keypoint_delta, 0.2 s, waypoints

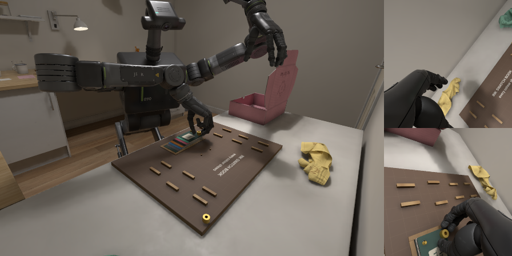R 38 314 662, -1 100 0, 100 1 2, 19, tips 15 30 125, 24 63 126, 6 64 125, -10 40 65, -21 39 59. L 215 54 653, 0 100 0, -47 0 88, 96, tips 15 12 123, 21 -106 124, 4 -106 125, -13 -107 122, -28 -104 102. Camera 1121, 2 42 91, 100 -4 0

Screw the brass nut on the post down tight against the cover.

R500500499500500486503500516t500499500i500500500m500501500r500500501l500500500 L500500500500500500500500500
